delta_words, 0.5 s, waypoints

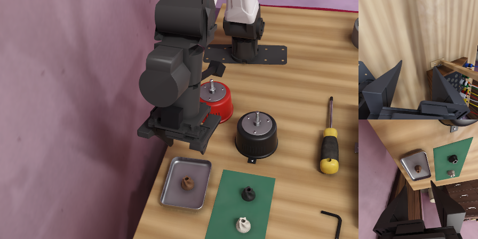R -51 608 489, -14 94 -31, 94 3 -35, 58. L 699 587 557, 4 91 -40, -61 -30 -73, 75. Camera 709, -8 74 67, 99 11 0

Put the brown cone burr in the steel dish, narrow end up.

R right 4 up 17 away 9 open 3
